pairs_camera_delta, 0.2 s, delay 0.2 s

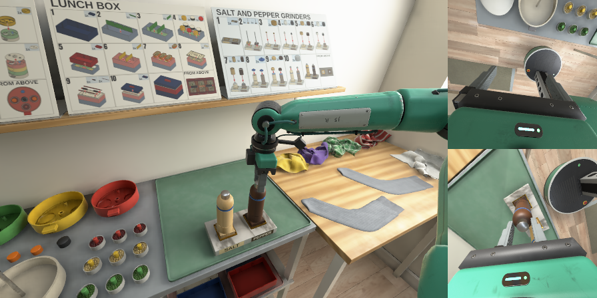R 107 103 561, 0 87 50, 4 50 -86, 37. L -460 186 141, 0 87 50, 93 -19 32, 110. Base. Head -22 30. Camera 568, 0 -86 -50

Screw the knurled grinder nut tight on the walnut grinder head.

R: position x=-1 y=-1 z=+1 rotation rx=-0.1 ry=-37.4 rz=-21.8 | base forward=+0 left=+0 turn_left=+0.0 | head pan=+0.0 tilt=+0.1
